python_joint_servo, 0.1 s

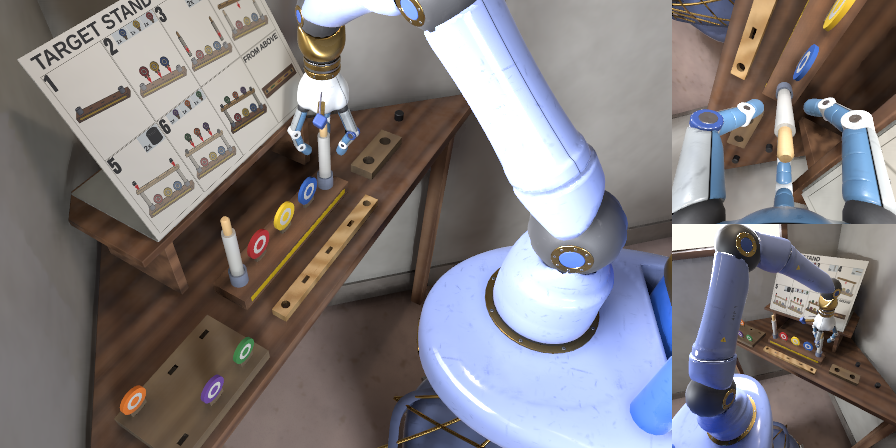R joints 13 33 -35 101 23 54 -34, 419 -297 936, 1 1 -100, 91 -42 0, 53, tips 0 -35 147, 30 17 147, -30 17 146. Torso joints 525. Base. Camera 286 490 1620, 9 -65 -75, -99 -13 -1
arm.servo_j([0.233, 0.572, -0.614, 1.760, 0.408, 0.938, -0.589])
arm.gripper.move(0.053)
arm.move_thumb(0.000, -0.035, 0.147)
arm.move_index(0.030, 0.017, 0.147)
arm.move_middle(-0.030, 0.017, 0.146)
torso.move(0.525)
base.move(0.000, 0.000, 0.000)

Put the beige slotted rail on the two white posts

arm.servo_j([0.222, 0.540, -0.628, 1.741, 0.383, 0.984, -0.570])
arm.move_middle(-0.030, 0.018, 0.146)
